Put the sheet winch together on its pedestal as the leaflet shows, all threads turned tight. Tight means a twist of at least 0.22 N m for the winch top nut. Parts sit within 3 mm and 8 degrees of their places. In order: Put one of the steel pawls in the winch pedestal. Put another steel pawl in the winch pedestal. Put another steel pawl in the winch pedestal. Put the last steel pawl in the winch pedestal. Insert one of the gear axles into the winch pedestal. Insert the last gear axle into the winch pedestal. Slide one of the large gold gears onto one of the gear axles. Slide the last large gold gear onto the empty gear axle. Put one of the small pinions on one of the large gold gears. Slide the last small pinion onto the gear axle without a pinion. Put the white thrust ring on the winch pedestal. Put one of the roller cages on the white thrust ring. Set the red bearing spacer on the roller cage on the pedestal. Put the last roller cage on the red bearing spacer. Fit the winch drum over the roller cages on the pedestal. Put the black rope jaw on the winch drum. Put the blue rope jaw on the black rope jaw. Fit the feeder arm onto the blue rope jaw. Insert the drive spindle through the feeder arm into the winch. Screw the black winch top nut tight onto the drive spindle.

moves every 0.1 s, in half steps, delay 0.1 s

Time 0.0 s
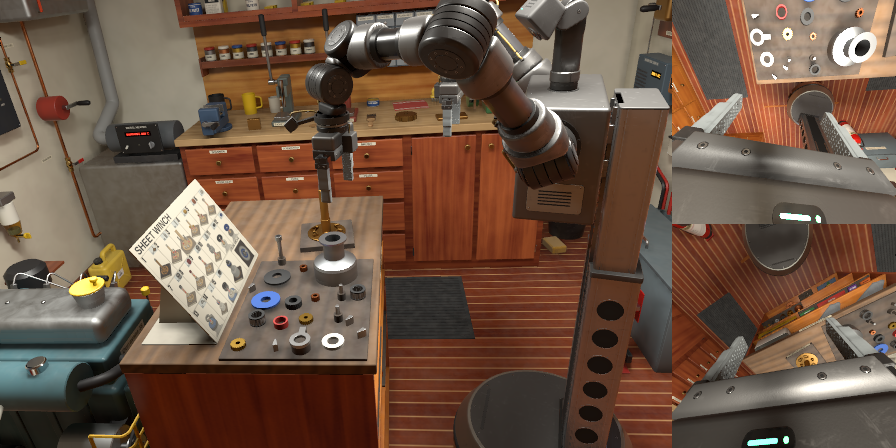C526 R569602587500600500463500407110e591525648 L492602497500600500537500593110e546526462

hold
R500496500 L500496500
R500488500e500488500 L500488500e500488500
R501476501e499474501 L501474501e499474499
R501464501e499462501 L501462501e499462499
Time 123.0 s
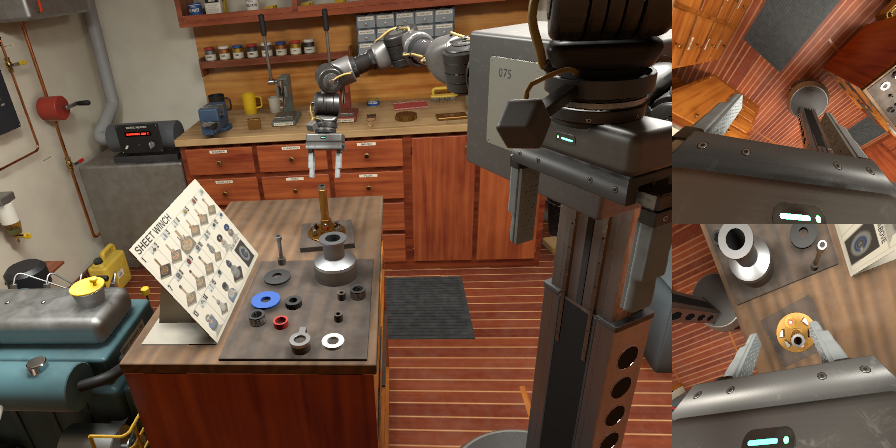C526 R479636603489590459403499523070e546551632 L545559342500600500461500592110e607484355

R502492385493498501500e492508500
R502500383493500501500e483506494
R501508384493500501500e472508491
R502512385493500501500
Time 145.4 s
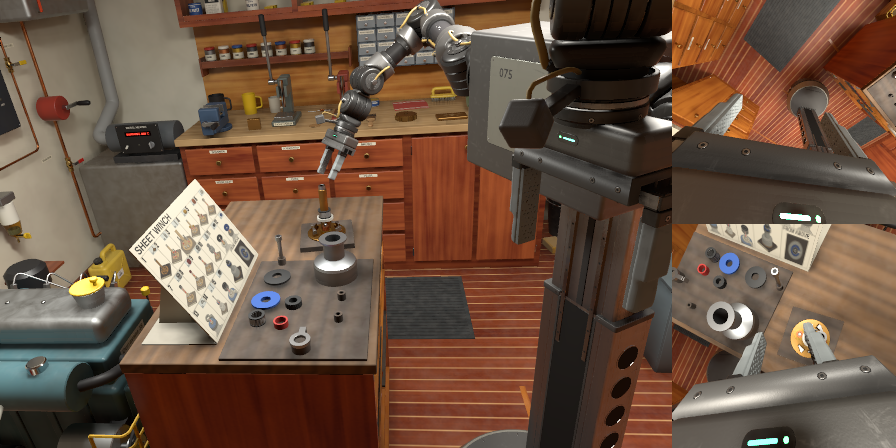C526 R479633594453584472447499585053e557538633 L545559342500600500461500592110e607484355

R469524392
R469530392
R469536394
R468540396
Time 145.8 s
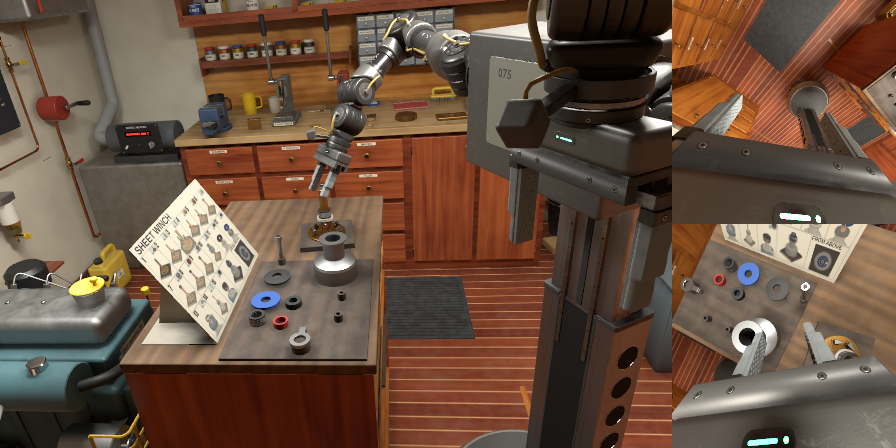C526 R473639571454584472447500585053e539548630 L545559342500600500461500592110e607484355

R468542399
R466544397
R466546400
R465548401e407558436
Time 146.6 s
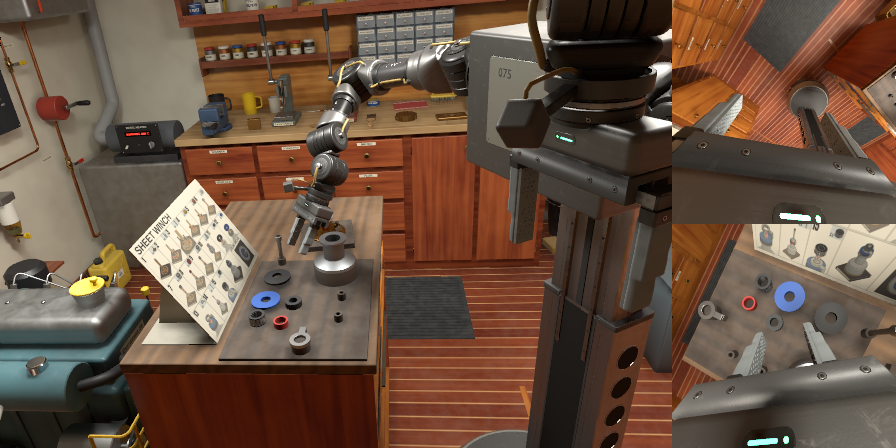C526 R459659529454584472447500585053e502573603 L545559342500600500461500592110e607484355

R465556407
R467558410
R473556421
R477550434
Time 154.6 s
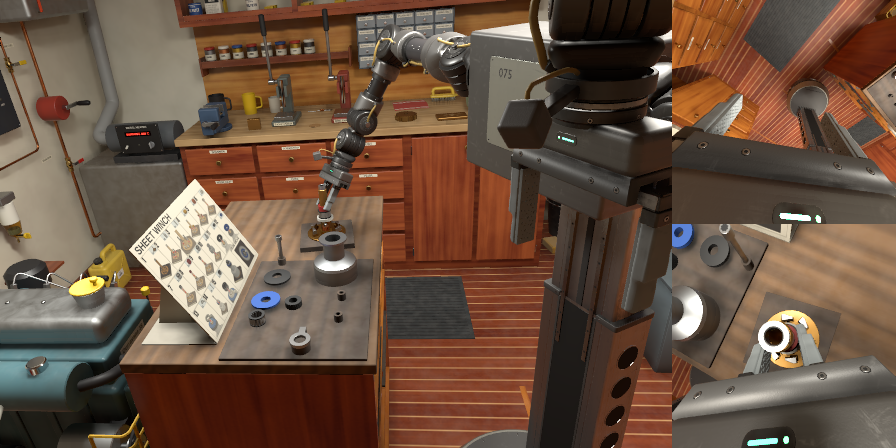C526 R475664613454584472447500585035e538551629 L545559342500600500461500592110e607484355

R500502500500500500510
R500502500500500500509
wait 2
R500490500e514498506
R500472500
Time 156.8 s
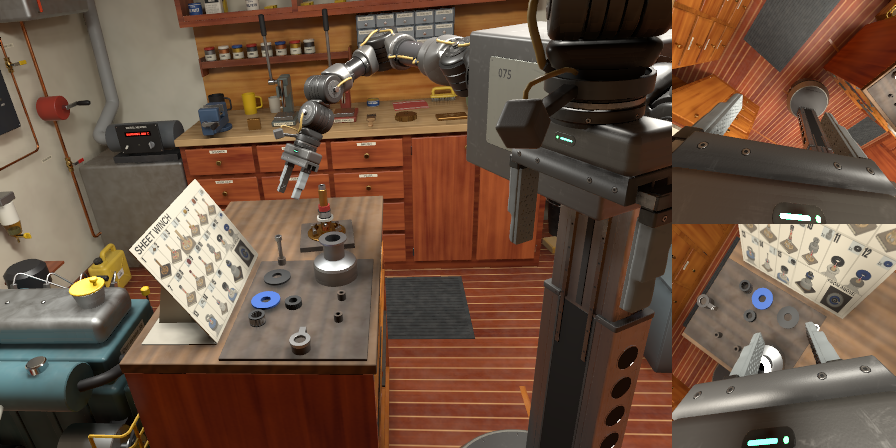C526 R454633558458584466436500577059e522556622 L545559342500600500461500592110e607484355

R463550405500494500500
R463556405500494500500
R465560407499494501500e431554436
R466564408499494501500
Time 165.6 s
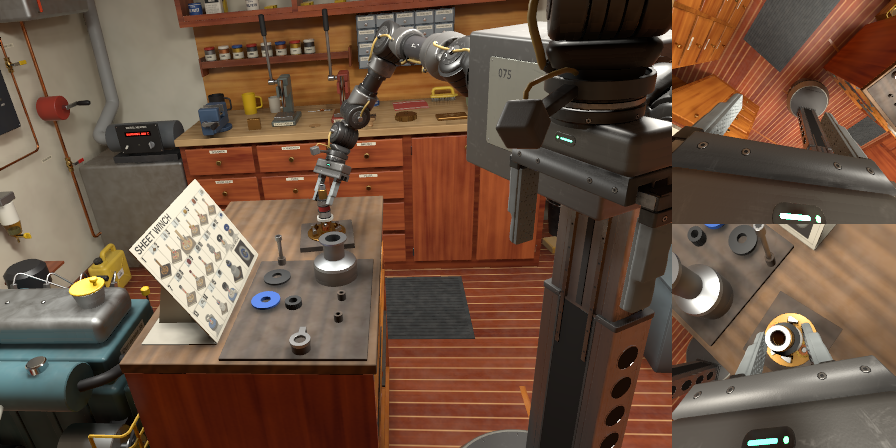C526 R475660613462584460427499568049e537548629 L545559342500600500461500592110e607484355

R501464499
R502438493501498499500
R502416484501498499540e545448507
R505406468501496499540e549448506
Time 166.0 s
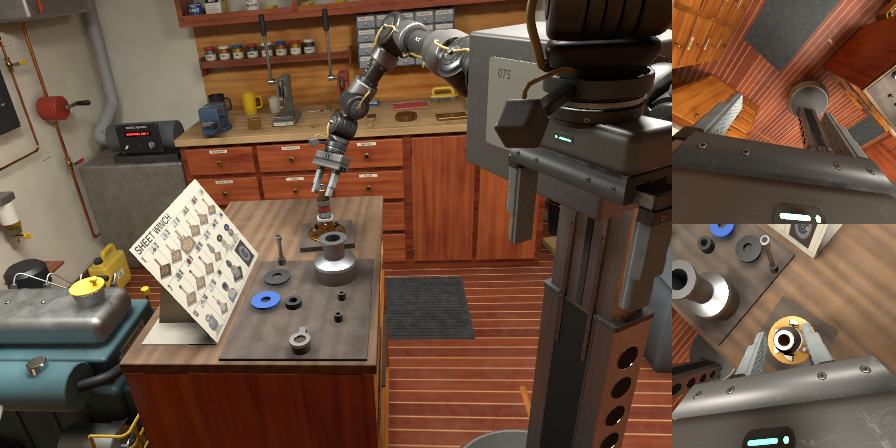C526 R475648611463584461426499568049e543540630 L545559342500600500461500592110e607484355

R509408448503492497540
R511424427503488494532
R511444413503488494500
R510464403504488496500
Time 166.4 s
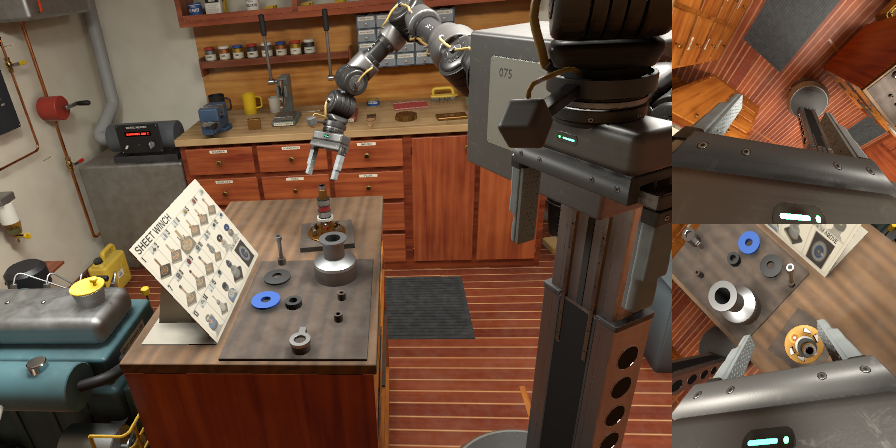C526 R477632597468586460422500563090e549531630 L545559342500600500461500592110e607484355

R512482396504488496500
R512502393504488496500
R513518394504488496500
R513536400504488496500
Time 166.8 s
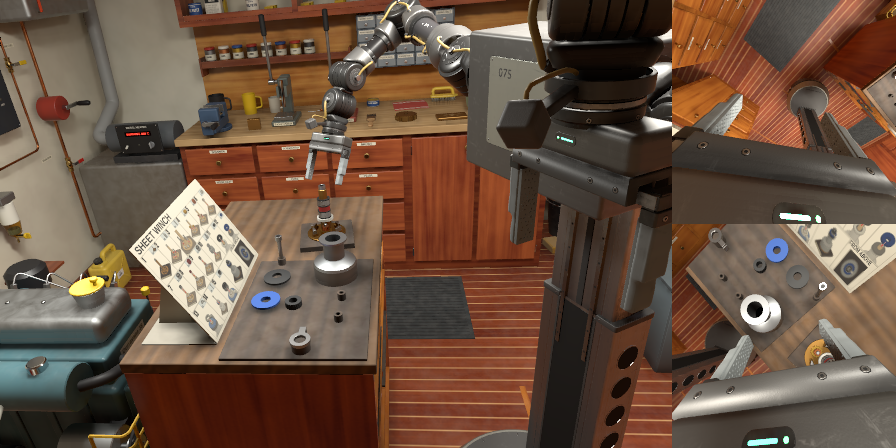C526 R480631575474588461417499556093e543534629 L545559342500600500461500592110e607484355

R511550404504488496500
R510562420504488496500
R509572434503490497500
R506572453501494499500
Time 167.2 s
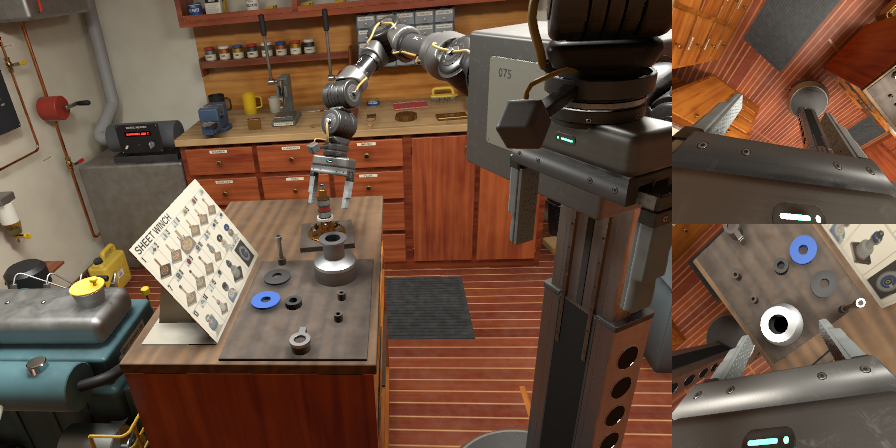C526 R482644557479590462412500548093e530549626 L545559342500600500461500592110e607484355

R505562473501496499500
R505546487
R502530496501500501500
R500516500
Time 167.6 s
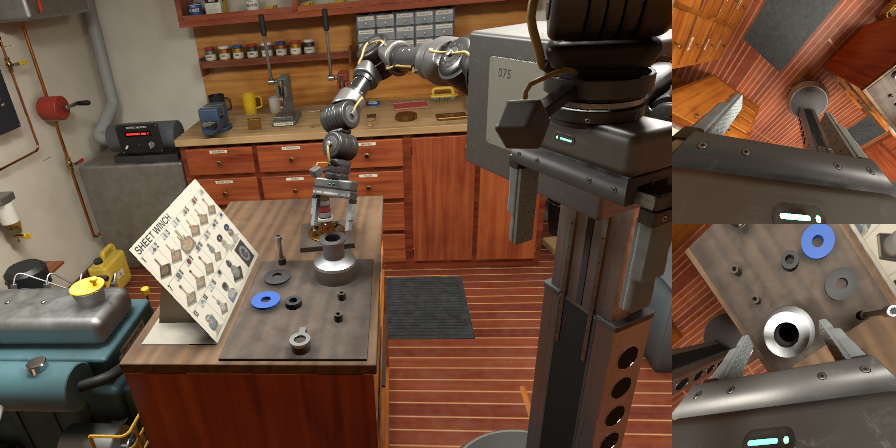C526 R483654554480591463412500547093e525557624 L545559342500600500461500592110e607484355

R500504500
hold
hold
hold
R500514500
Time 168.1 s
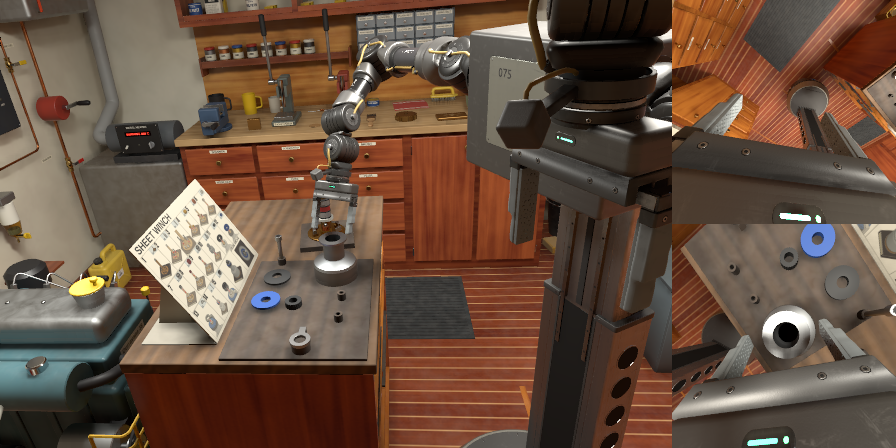C526 R483655554480591463412500547093e525557624 L545559342500600500461500592110e607484355

R501528501
R501536501
R501532501
R500526500
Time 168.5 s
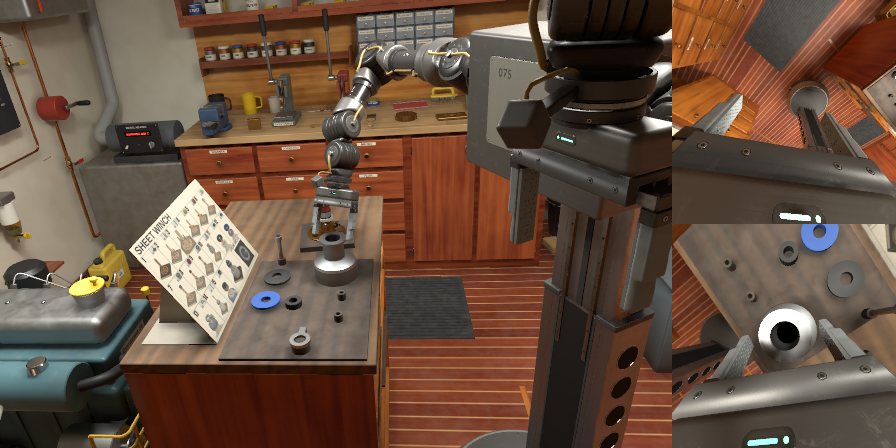C526 R483661554480591463412500547093e524561623 L545559342500600500461500592110e607484355

R500514500
R500506500
hold
hold
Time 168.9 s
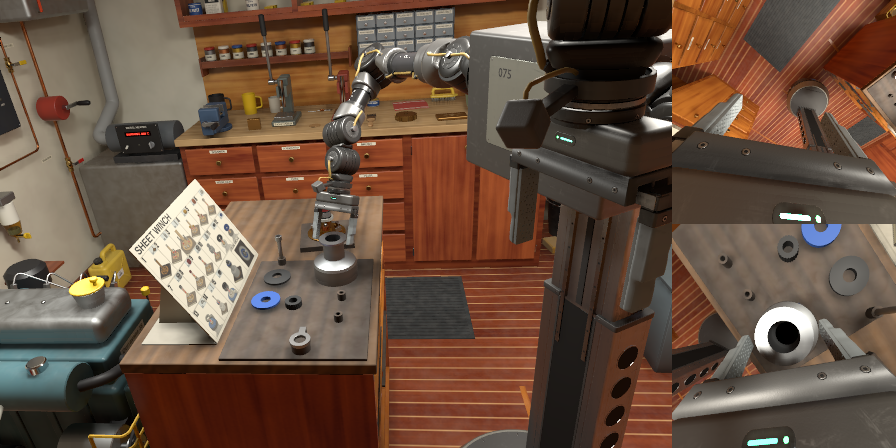C526 R483663554480591463412500547093e523562622 L545559342500600500461500592110e607484355

R500500500500500500468
hold
hold
hold
hold
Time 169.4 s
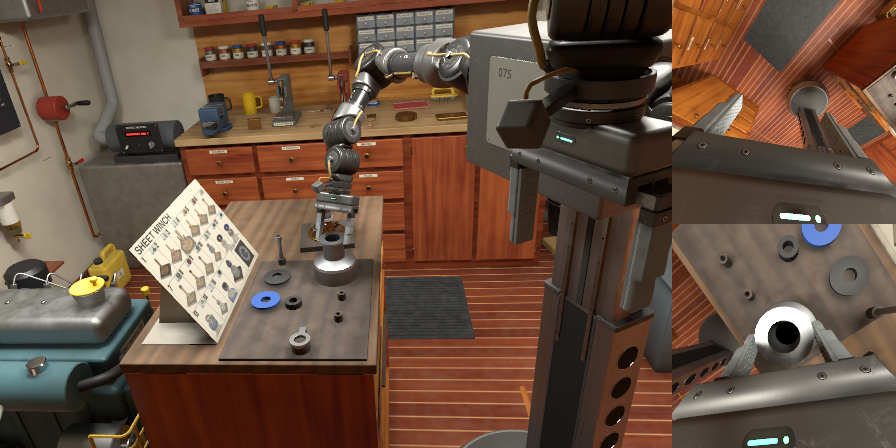C526 R483663554480591463412500547075e523562622 L545559342500600500461500592110e607484355

hold
R500496500
R500484500
R501464501
R500434506
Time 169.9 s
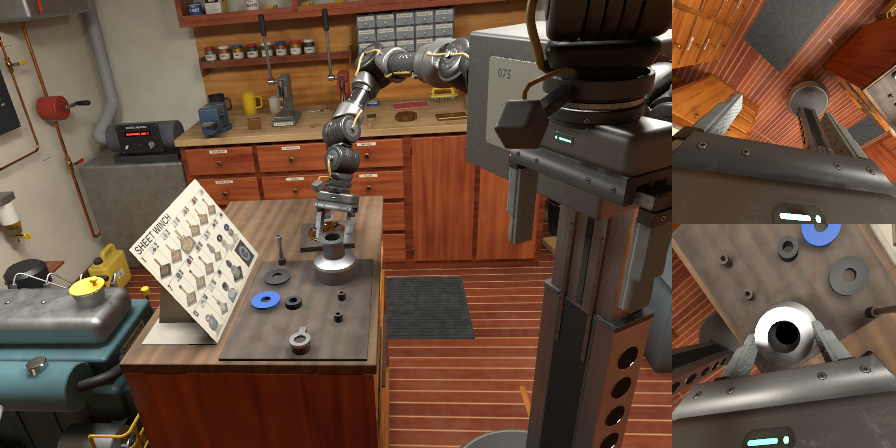C526 R483661554480591463412500547075e524560623 L544559342500600500461500592110e607484355

R501406516
R498392527
R497394538
R494402549e555434517
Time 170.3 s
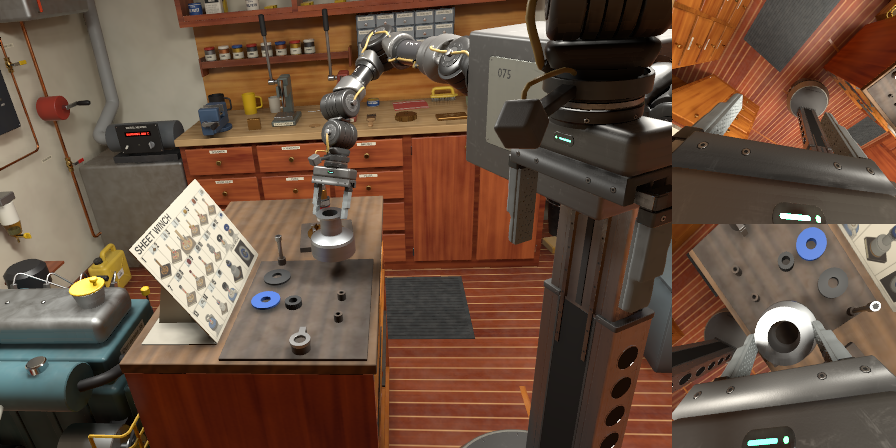C526 R483641559480591463412500547075e531547627 L545559342500600500461500592110e607484355

R492408562e560442515
R491418572
R489422579
R490428583
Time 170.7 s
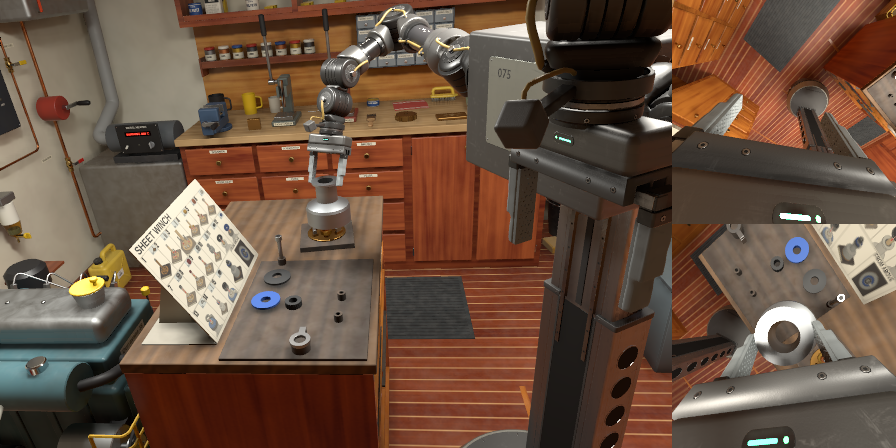C526 R481624574481591463412500547075e543535629 L545559342500600500461500592110e607484355

R490436589
R490446594
R487454597
R488468599
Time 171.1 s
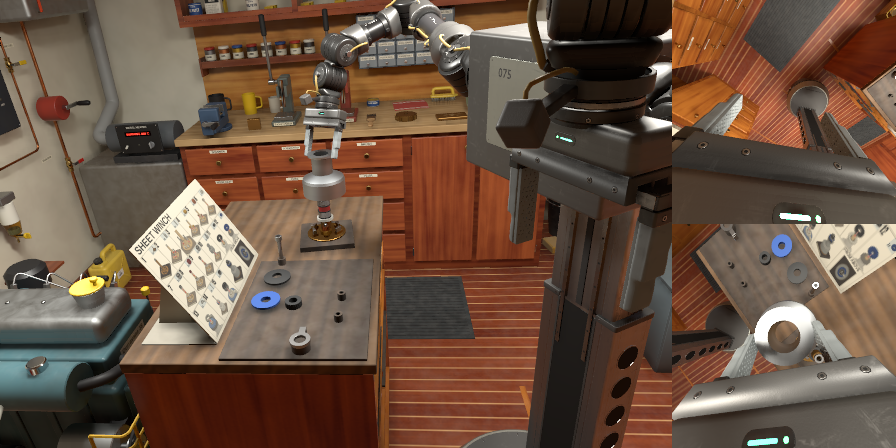C526 R478612594480591463412500547075e551527629 L545559342500600500461500592110e607484355

R489482596
R492500582
R494518563
R497540538
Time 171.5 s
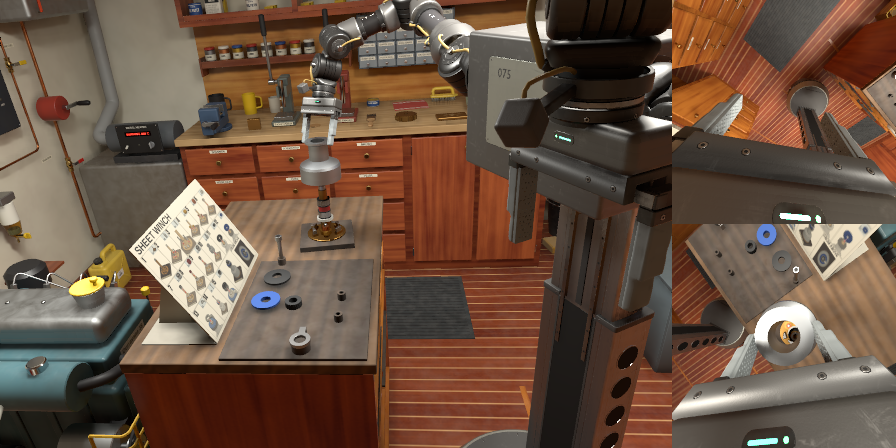C526 R476613611480591463412500547075e550526629 L545559342500600500461500592110e607484355

R499558517
R500578503
R501586499
R503580497
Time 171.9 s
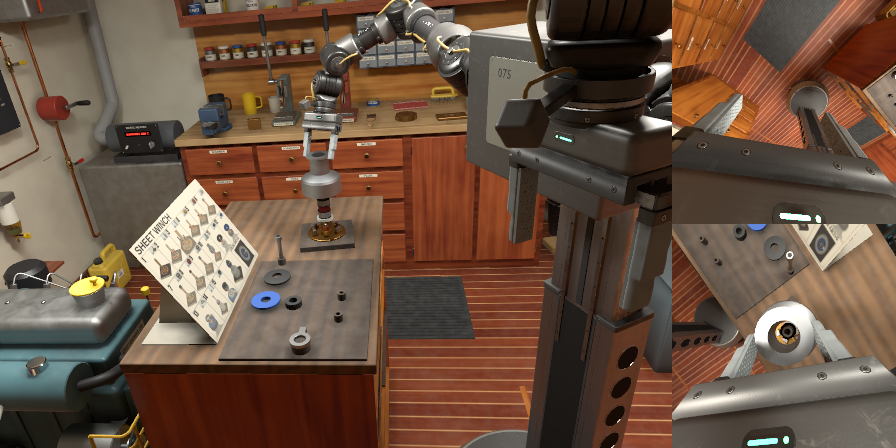C526 R475629614480591463412499547075e545533629 L545559342500600500461500592110e607484355

R503564497
R503542500
R504526499
R503508497
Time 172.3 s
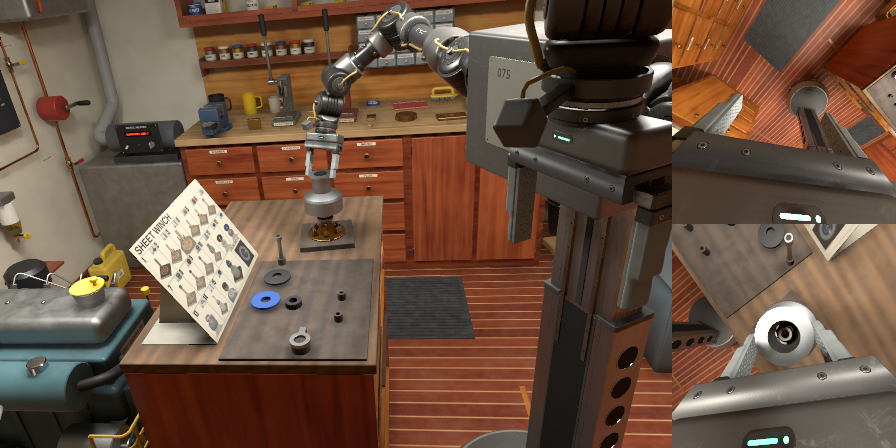C526 R475640614480591463412499547075e541538629 L545559343500600500461500592110e607484355

hold
hold
hold
hold
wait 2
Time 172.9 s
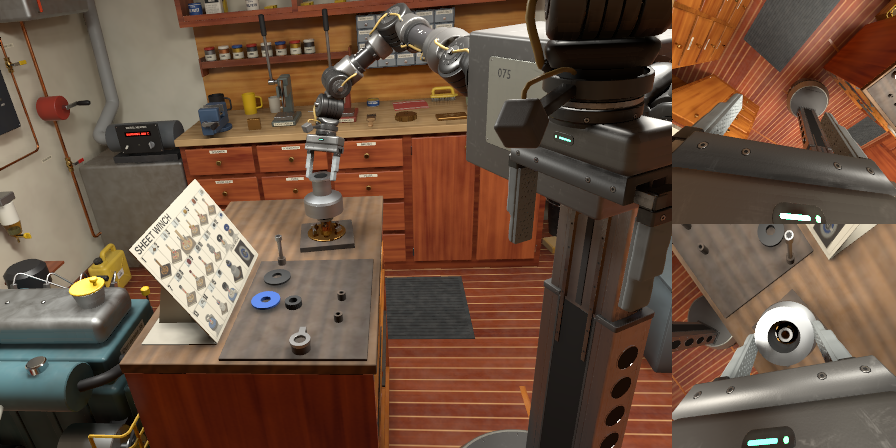C526 R475640614480591463412500547075e541538629 L545559342500600500461500592110e607484355

hold
R501492499
hold
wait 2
R503498500
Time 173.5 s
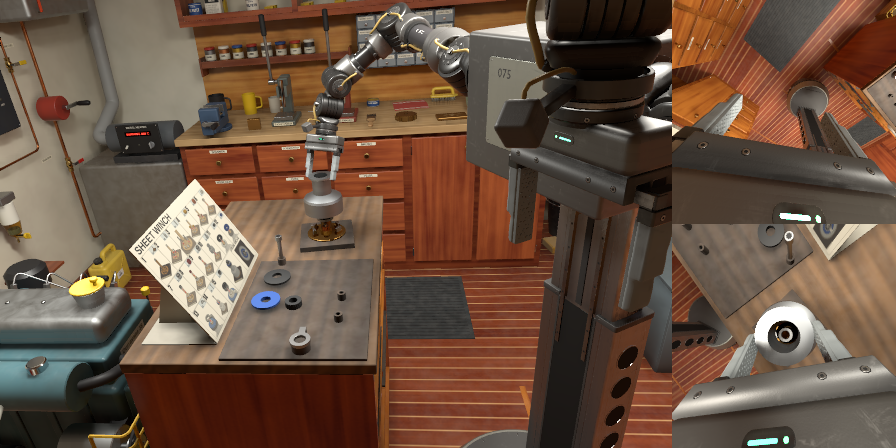C526 R475640613480591463412500547075e541538629 L545559342500600500461500592110e607484355

R503502497
R503508497
R501514499
R501516501
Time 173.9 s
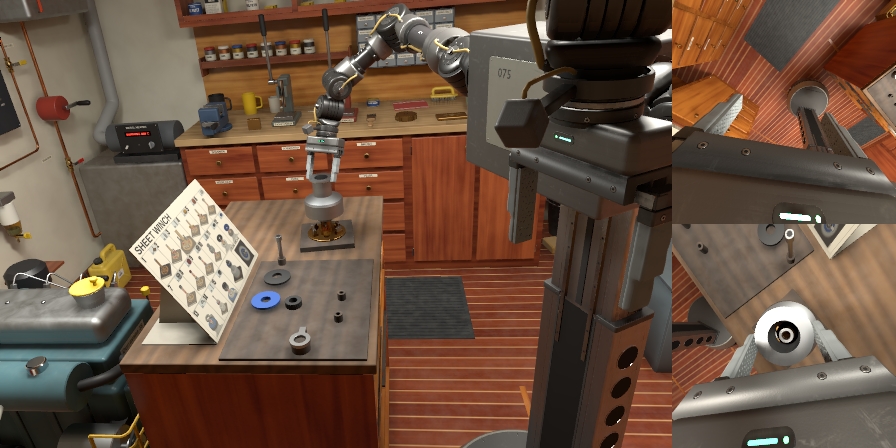C526 R476643613480591463412499547075e540539629 L545559342500600500461500592110e607484355

R501518499
R501526499
R501538499
R503544500
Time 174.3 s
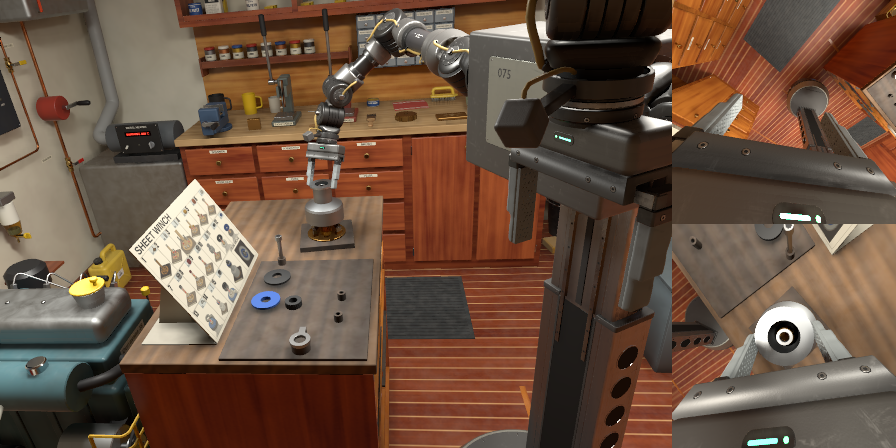C526 R475649613480591463412499547075e538543629 L545559342500600500461500592110e607484355

R503542500
R503532500
R501524499
R501512499
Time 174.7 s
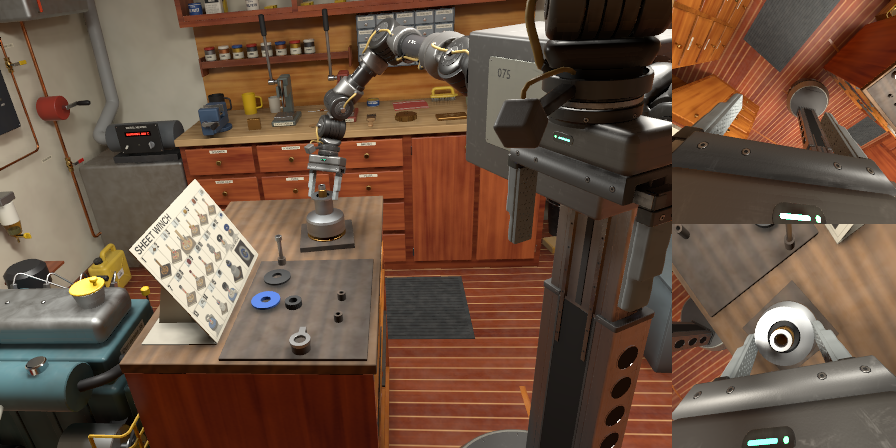C526 R475658613480591463412500547075e534548628 L545559343500600500461500592110e607484355

R501506499
hold
hold
R503502500499500499500
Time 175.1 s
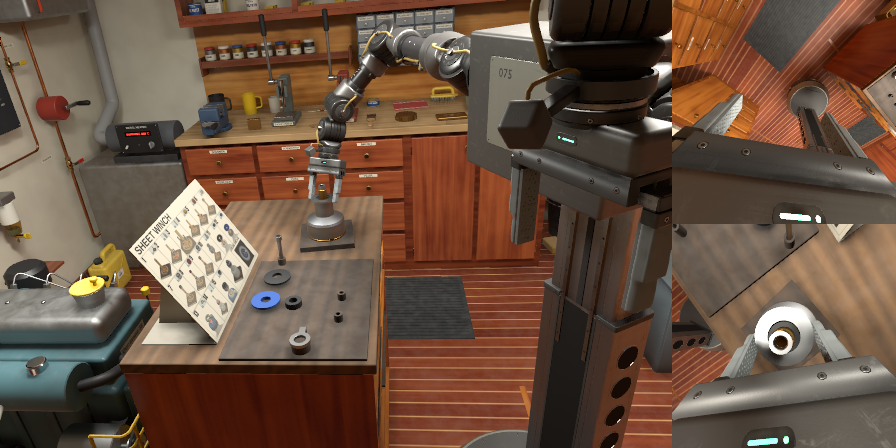C526 R475658613479591463412499547075e534548628 L545560342500600500461500592110e607484355

hold
hold
R500496500500500500500
hold
hold
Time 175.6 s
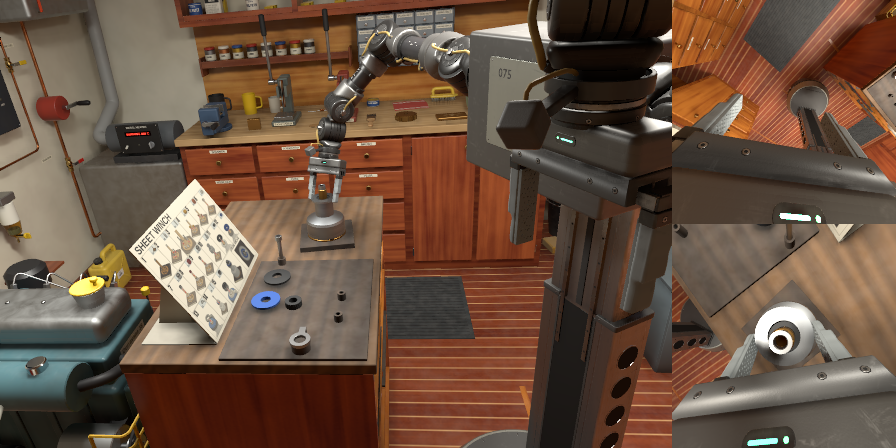C526 R475658613480591463412500547075e534548628 L545560342500600500461500592110e607484355

R500496500
hold
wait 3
R501496499500500500510
R501498499500500500508
